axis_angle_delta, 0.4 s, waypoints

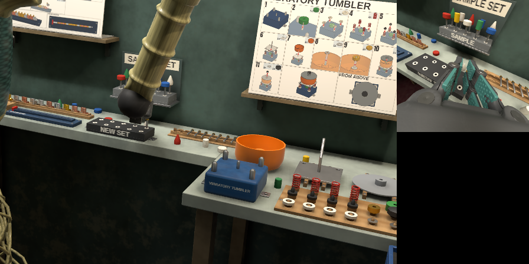R 561 -28 96, 42 84 -35, 88 -47 -7, 13. Camera -31 -1448 520, 47 83 -30, 88 -47 8

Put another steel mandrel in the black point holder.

position: 2.8 -1.0 -0.1; rotation: -0.81 0.55 -0.19 18.6
